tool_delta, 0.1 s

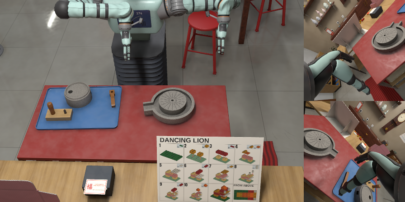R -183 1125 1419, 0 100 0, -7 0 -100, 81, tips 13 -10 103, 18 89 104, 3 90 105. L 271 1123 1435, 0 100 0, 7 0 100, 81, tips 13 10 103, 18 -89 104, 3 -89 105. Base. Camera 1383, -4 72 69, 100 6 0

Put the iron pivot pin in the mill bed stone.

R500500500 L501499501 B500500500
